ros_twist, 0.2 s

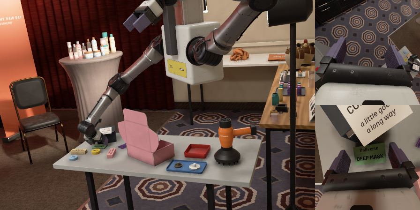R 446 -461 38, -42 -48 -77, -75 66 0, 94. L 415 379 753, 82 0 -57, 0 -100 0, 94. Base. Camera 822 1564 830, -35 -89 -28, -91 39 -11

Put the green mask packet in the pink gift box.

right_twist: {linear: {x: -0.012, y: -0.009, z: -0.038}, angular: {x: 0.00, y: 0.00, z: 0.00}}
right_gripper: {position: 0.094}
left_twist: {linear: {x: 0.000, y: 0.000, z: 0.000}, angular: {x: 0.00, y: 0.00, z: 0.00}}
left_gripper: {position: 0.094}
cmd_vel: {linear: {x: 0.000, y: 0.000}, angular: {z: 0.00}}
